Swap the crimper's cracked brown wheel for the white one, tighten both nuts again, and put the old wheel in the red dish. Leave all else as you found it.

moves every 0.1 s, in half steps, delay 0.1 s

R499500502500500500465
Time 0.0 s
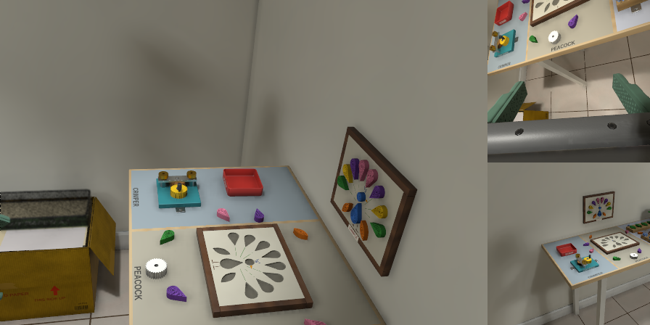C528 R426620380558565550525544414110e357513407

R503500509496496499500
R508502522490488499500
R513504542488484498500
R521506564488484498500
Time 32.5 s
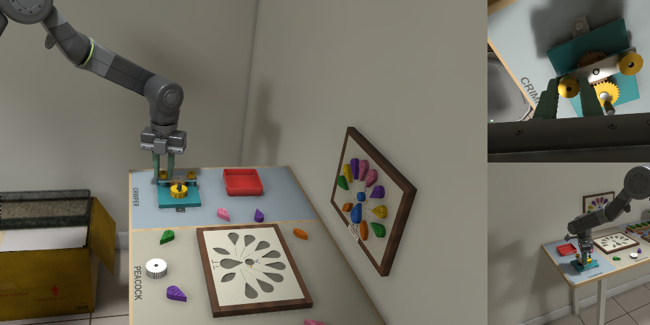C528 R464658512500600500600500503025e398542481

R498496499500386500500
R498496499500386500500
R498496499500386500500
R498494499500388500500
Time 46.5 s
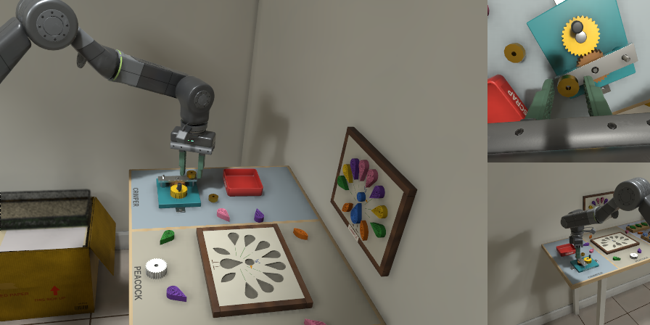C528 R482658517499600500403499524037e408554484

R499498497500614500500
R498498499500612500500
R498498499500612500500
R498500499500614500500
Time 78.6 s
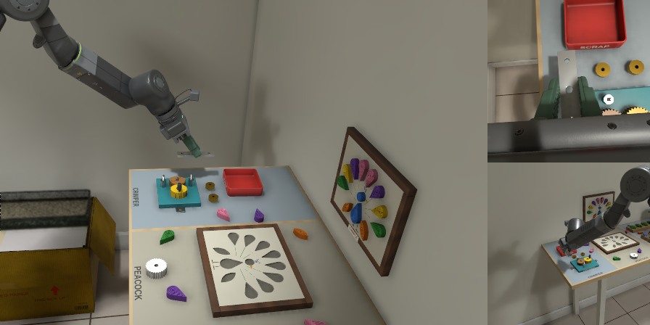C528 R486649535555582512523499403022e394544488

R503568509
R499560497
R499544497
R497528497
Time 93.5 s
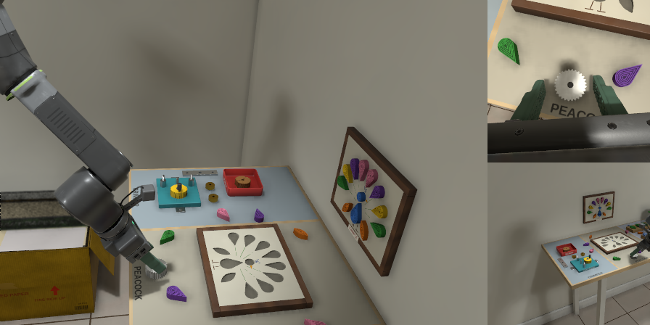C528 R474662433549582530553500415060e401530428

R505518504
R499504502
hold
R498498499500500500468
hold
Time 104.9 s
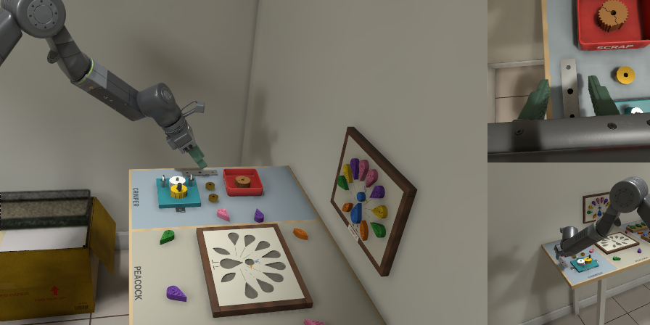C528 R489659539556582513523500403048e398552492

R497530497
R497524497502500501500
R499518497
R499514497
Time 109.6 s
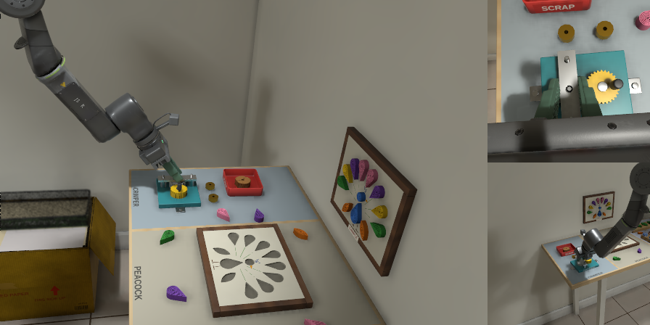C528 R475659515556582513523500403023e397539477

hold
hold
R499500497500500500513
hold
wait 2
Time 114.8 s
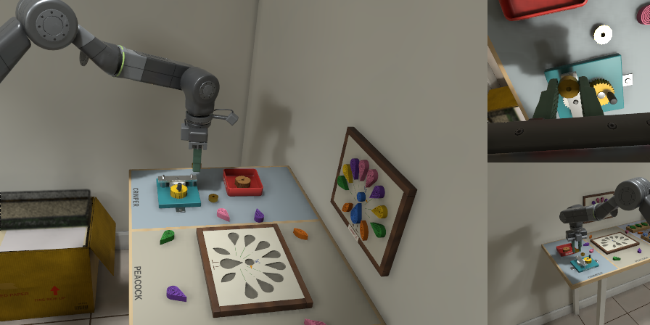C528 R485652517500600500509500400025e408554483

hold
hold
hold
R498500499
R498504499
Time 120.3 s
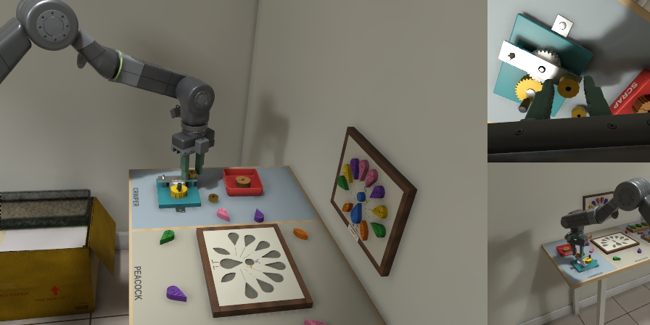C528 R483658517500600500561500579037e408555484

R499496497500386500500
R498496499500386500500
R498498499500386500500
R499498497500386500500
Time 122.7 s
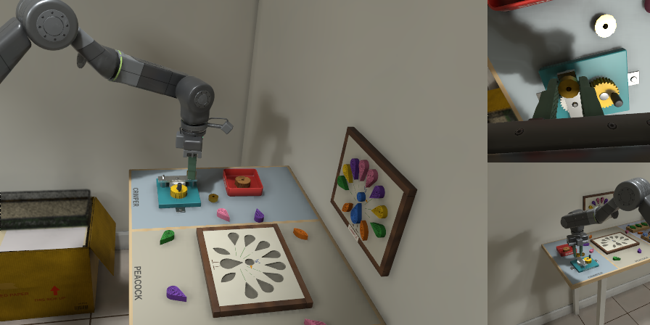C528 R483658517500600500502500400025e408554484

R498498499500610500500
R498498499500614500500
R498498499500614500500
R498498499500614500500
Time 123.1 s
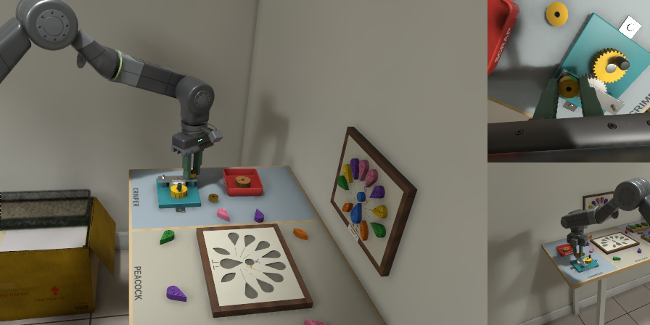C528 R483658517500600500427500432025e408554484

R498498499500614500500
R498498499500612500500
R498498499500612500500
R498498499500614500500
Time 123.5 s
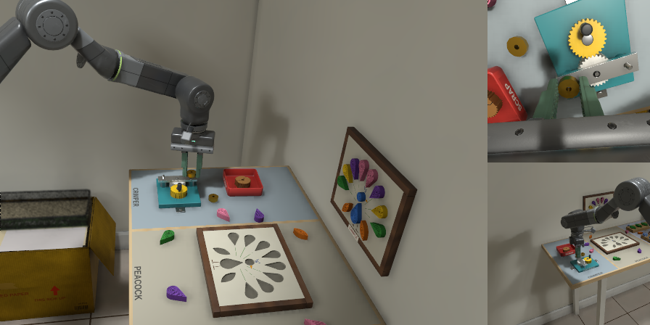C528 R483658517500600500401500511025e408554484

R498498499500614500500
R498498499500614500500
R498498499500614500500
R498498499500614500500
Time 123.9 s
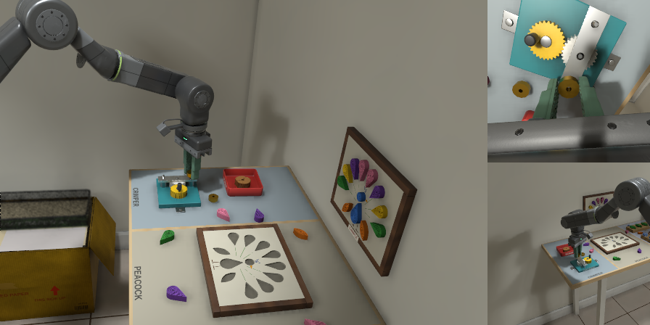C528 R483658517500600500445500584025e408554484

R498498499500614500500
R498498499500614500500
R498498499500612500500
R498498499500612500500
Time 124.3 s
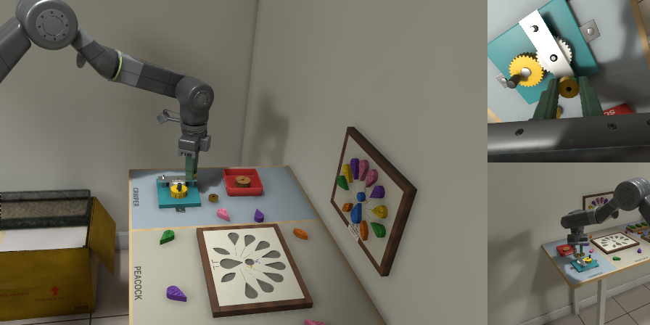C528 R482658517500600500529500596025e408554484

R498498499500614500500
R498498499500614500500
R499498497500614500500
R499498497500614500500
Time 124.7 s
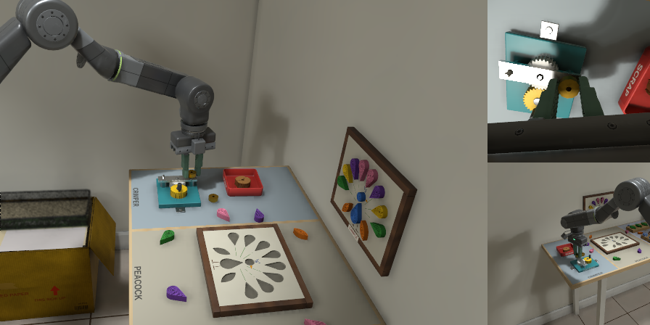C528 R483658517500600500592500540025e408554484

R499498497500614500500
R499498497501606498500
R498498499501564498500
R498498499500522500500
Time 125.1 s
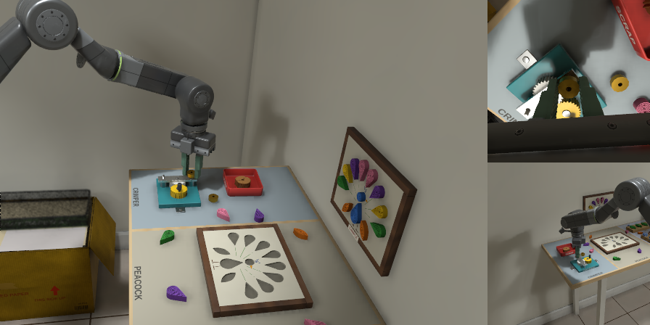C528 R483658517500600500593500462025e408554484

hold
hold
R499498497500500500512
hold
hold
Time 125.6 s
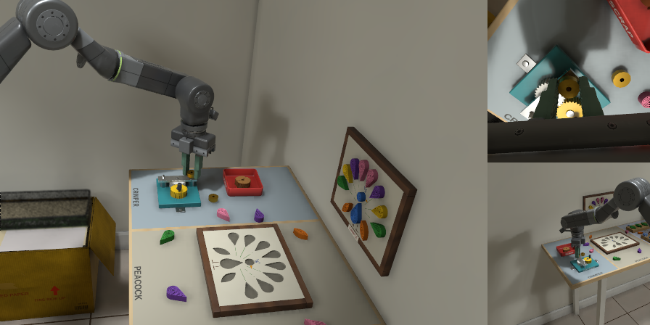C528 R483658517500600500591500458025e408554484

hold
R498498499500492500500
R498498499500450500500
R498498499500408500500
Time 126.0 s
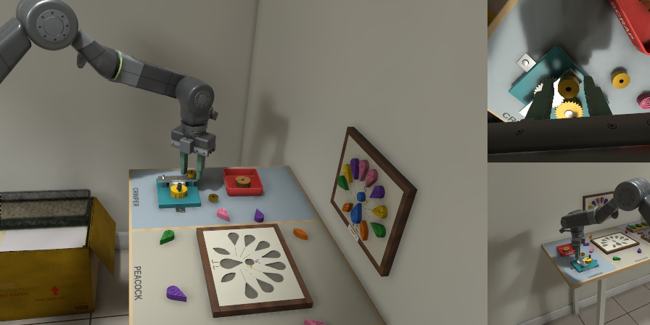C528 R483658517500600500594500465037e408554484

R497498497500390500500
R497498497500388500500
R498496499502388501500
R498496499502386501500
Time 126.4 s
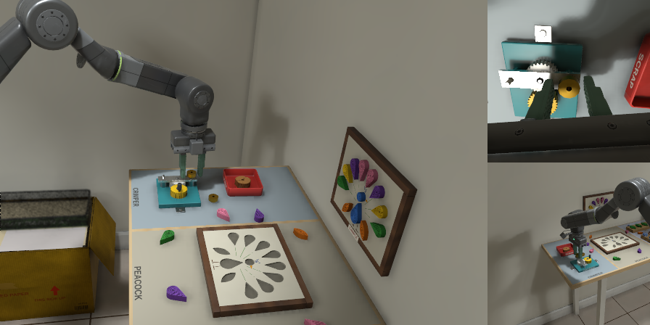C528 R482658517500600500589500546037e408554484

R499498497500386500500
R499498497500386500500
R498498499500386500500
R498498499500388500500
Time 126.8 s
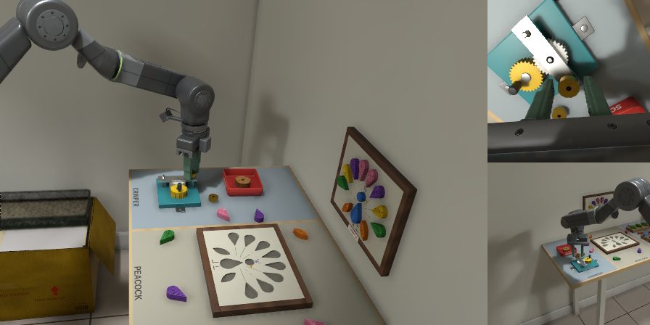C528 R483658517499600500522500598037e408554484

R498498499500388500500
R499498497500386500500
R499498497500386500500
R499498497500386500500
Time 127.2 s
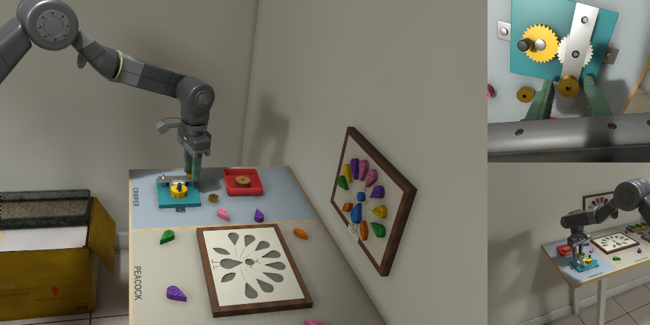C528 R483658517499600500439500579037e408555484

R496498499500386500500
R496498499500386500500
R498498499500388500500
R499498497500388500500
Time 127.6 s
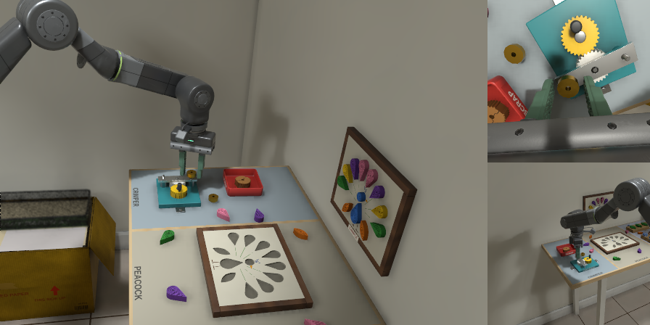C528 R482658517500600499400500504037e408555484

R499498497502386501500
R499498497502386501500
R499498497500386500500
R498498499501386498500
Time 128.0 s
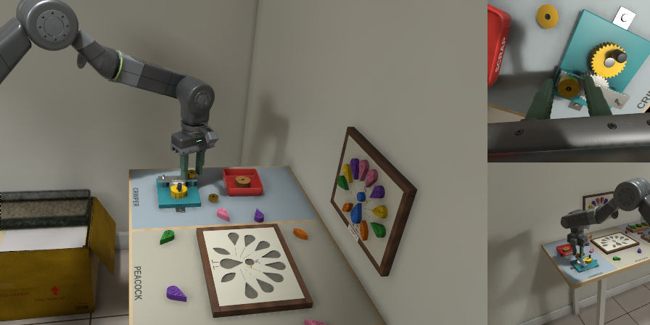C528 R483658517499600500432499426037e408555484

R498498499501388498500
R498496499500396500476
R498496499500434500500
hold
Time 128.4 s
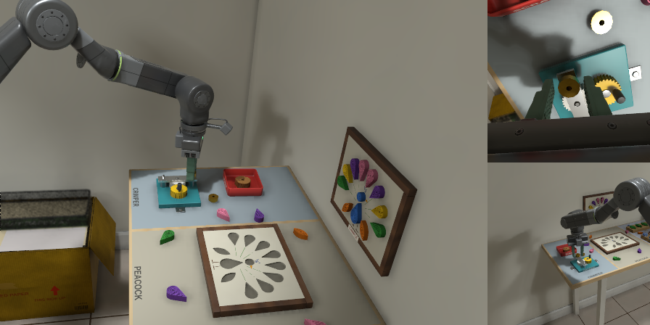C528 R483658517500600500505500400037e408554484

R499498497
R498498499500508500500
R498498499500548500500
R498498499500592500500
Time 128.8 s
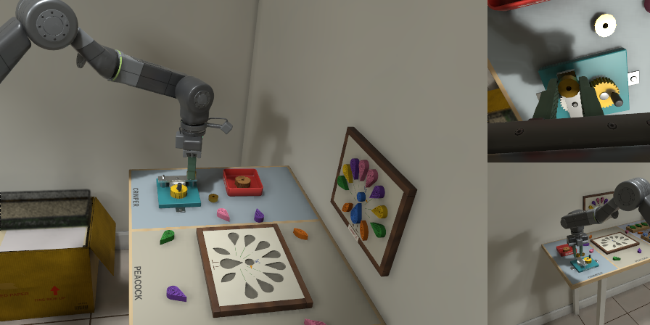C528 R483658517500600499502499400025e408554484

R498498499500610500500
R498498499500612500500
R499498497500614500500
R499498497500614500500
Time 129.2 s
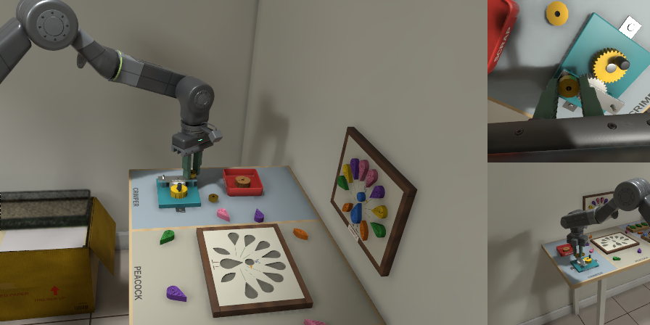C528 R483658517500600500427499431025e408555484

R498498499500614500500
R498498499500614500500
R498498499500614500500
R498498499500614500500
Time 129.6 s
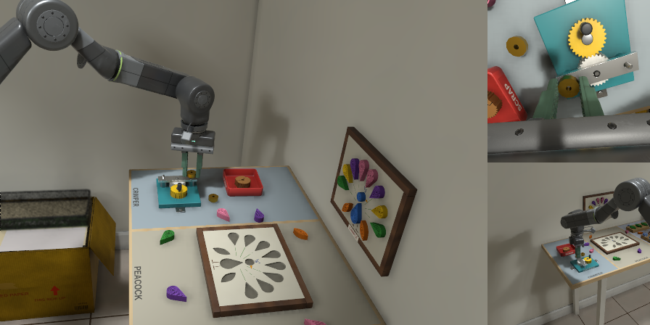C528 R483658517500600500401500512025e408555484

R498498499500614500500
R498498499500612500500
R498498499500612500500
R498498499500614500500
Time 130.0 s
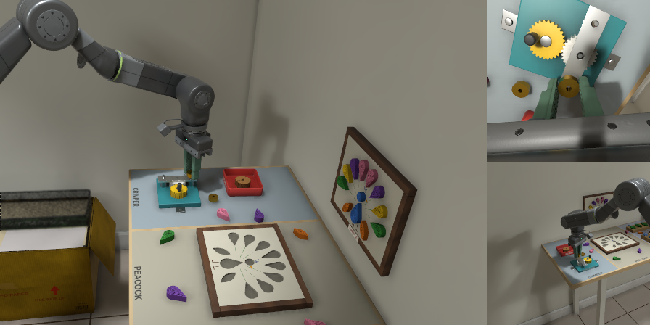C528 R483658517500600500445500583025e408555484

R498498499500614500500
R498498499500614500500
R498498499500614500500
R498498499500614500500
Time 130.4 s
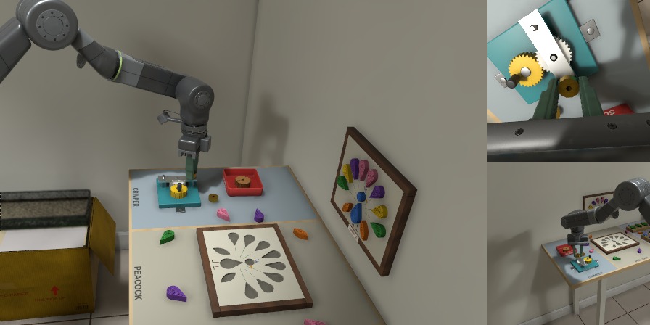C528 R483658517500600500529500596025e408554483

R498498499500612500500
R498498499500612500500
R498498499500614500500
R498498499500614500500
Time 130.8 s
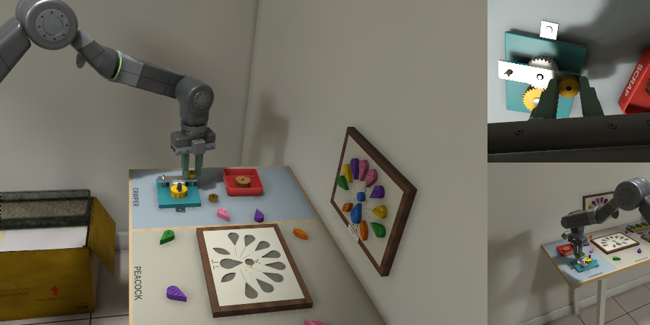C528 R483658517500600500592500540025e408554484

R498498499500614500500
R498498499500606500500
R498498499500566500500
hold
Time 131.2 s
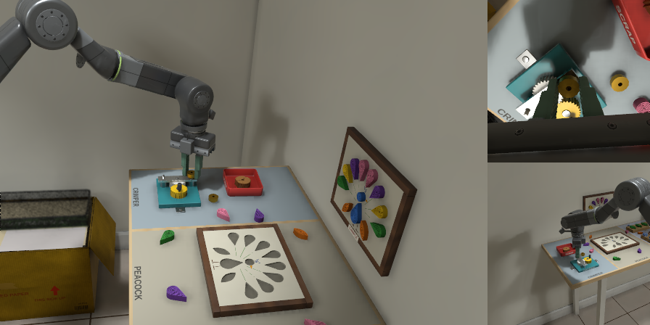C528 R483658517501600500592500462025e408554484

hold
hold
R498498499500500500512
hold
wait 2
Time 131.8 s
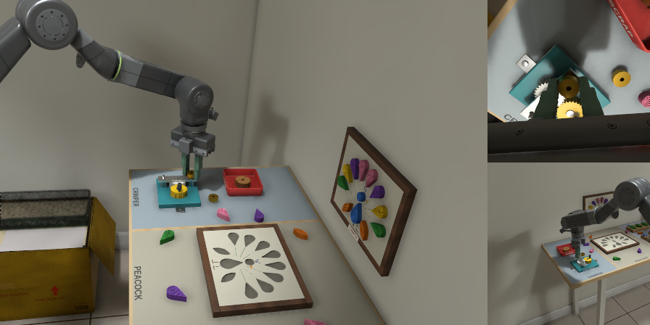C528 R483658517501600500591499458029e408554484

hold
hold
R499498497500474500500
R499498497500426500500
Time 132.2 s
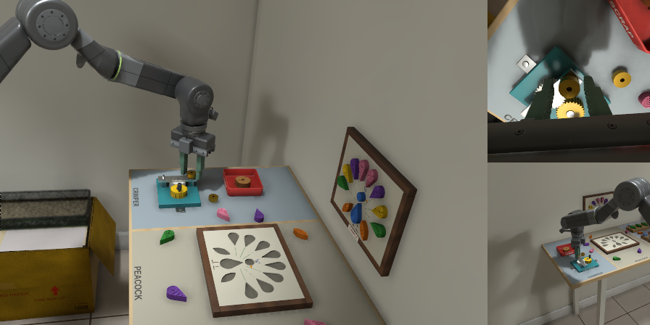C528 R483658517500600500592500461037e408554484

R499498497500396500500
R498498499500388500500
R498498499500386500500
R498498499500386500500
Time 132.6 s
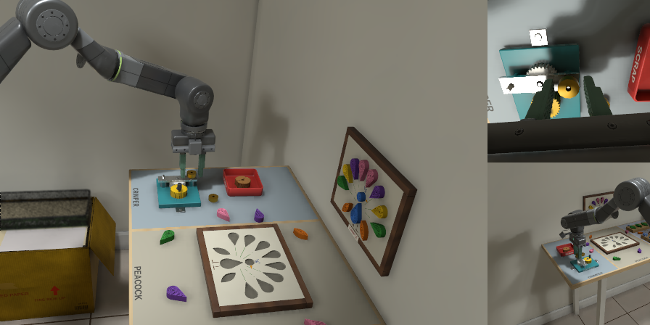C528 R483658517500600500593500536037e408554484

R499498497500388500500
R499498497500388500500
R497498497500386500500
R496496499500386500500
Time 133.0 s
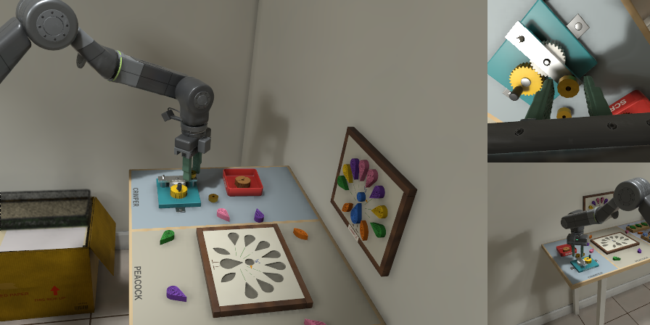C528 R483658517500600500532500595037e408554484

R498496499500386500500
R498498499500386500500
R499498497500386500500
R499498497500388500500
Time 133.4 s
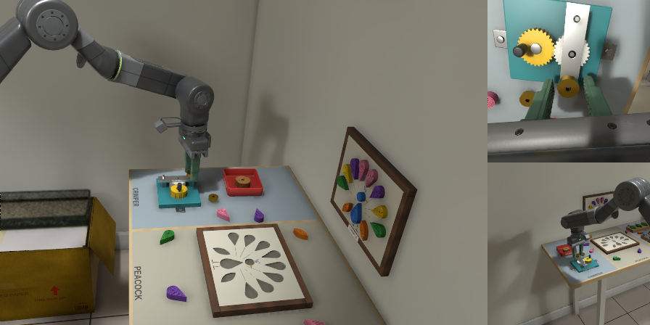C528 R483658517500600500448500585037e408554484

R499498497500388500500
R498498499500386500500
R498498499500386500500
R498498499500386500500
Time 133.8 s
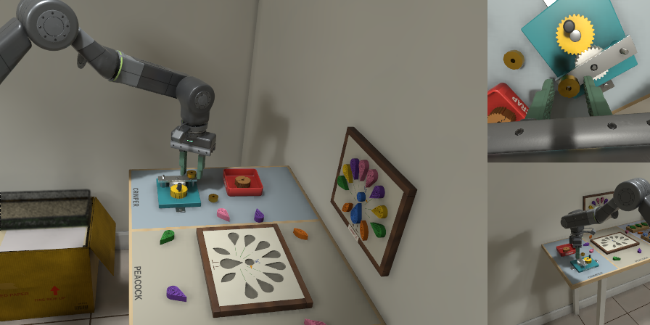C528 R483658517499600500401499515037e408555484

R499498497500386500500
R499498497501388498500
R499498497501388498500
R498498499500386500500
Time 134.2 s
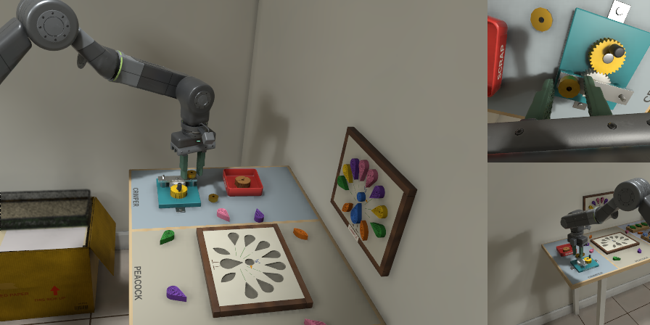C528 R483658517500600500425500434037e408555484

R498498499500386500500
R498498499500386500500
R497498497500412500476
R499498497500460500500
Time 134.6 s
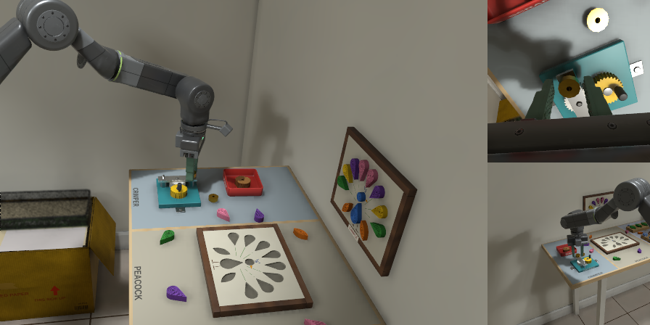C528 R483658517500600499500499400037e408555484

hold
hold
hold
hold
R498498499501526498500
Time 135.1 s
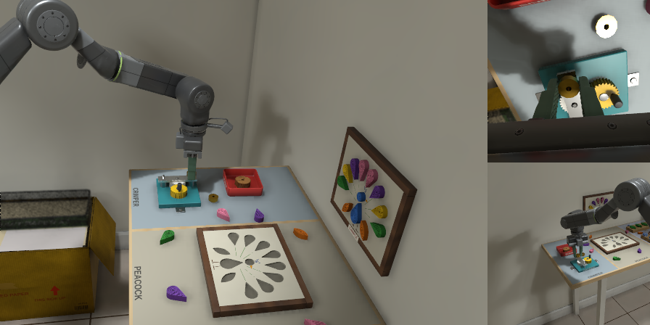C528 R483658517500600499509499400025e408555484

R498498499501572498500
R498498499500602500500
R498498499500612500500
R498498499500614500500
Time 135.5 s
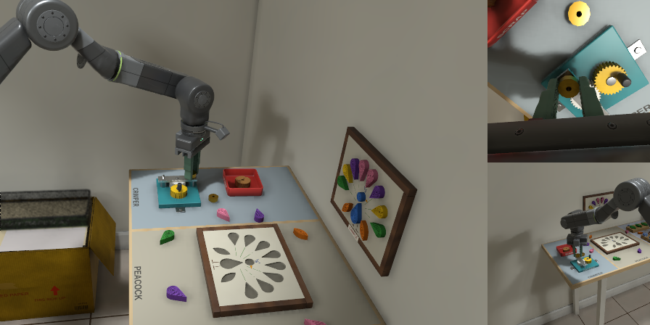C528 R483658517500600499453499412025e408555484

R498498499500614500500
R498498499500614500500
R498498499500612500500
R498498499500612500500
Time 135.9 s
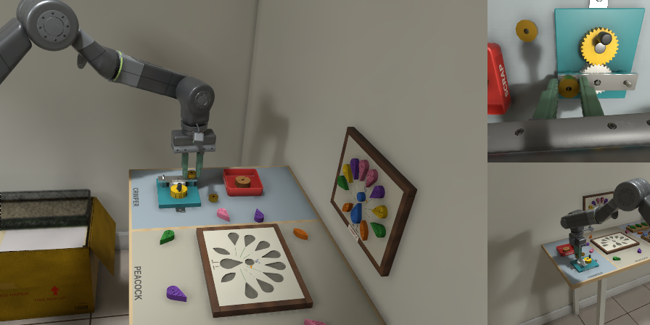C528 R483658517499600500402499479025e408555484

R498498499500614500500
R498498499500614500500
R498498499500614500500
R498498499500614500500
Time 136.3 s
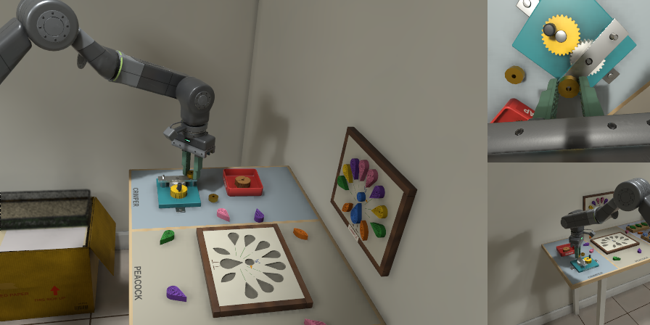C528 R483658517499600500421499561025e408555484

R498498499500614500500
R498498499500614500500
R498498499500614500500
R498498499500612500500
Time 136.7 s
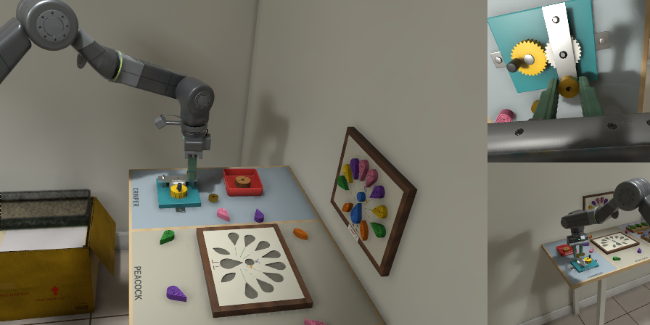C528 R483658517500600501497499600025e408555484

R498498499500612500500
R498498499500614500500
R498498499500614500500
R498498499500614500500
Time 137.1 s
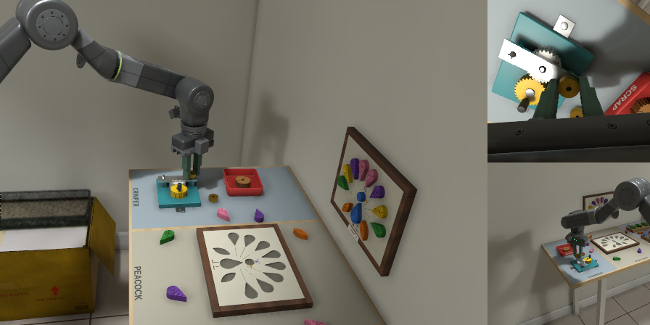C528 R483658517500600501574500567025e408554484

R498498499500614500500
R498498499500614500500
R498498499500614500500
R498498499500586500500
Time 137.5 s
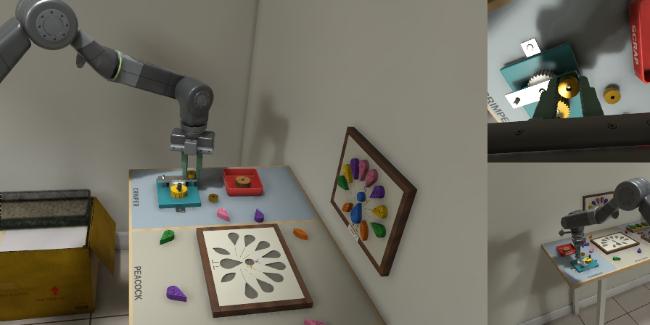C528 R483658517501600500599499486025e408554484

R498498499500540500500
hold
hold
R498498499500500500512
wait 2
